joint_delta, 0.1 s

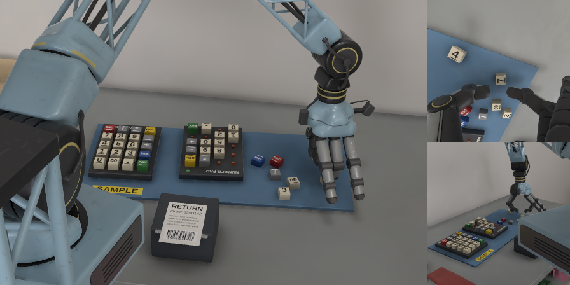R joints -6 62 -38 92 43 45 93, 719 -259 45, -8 -4 -100, -79 -61 9, 30, tips 0 -29 158, 30 124 157, 0 25 161, -30 125 157. Torso joints 581. Camera -520 -524 998, 75 32 -58, 41 -91 3

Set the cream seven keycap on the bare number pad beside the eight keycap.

R510515499489514499525499t500500501i500499500m500500500r500500500
